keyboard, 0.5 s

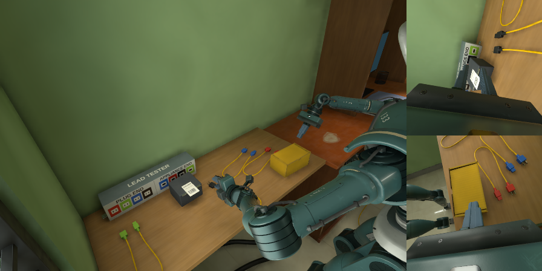R 444 666 965, -52 79 -32, -52 0 85, 0. L -3 678 679, -47 35 81, 22 94 -28, 26. Base. Camera 814, -5 54 84, 100 9 0

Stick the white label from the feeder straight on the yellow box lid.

L> a64 f6 s36 k1 q4 j2
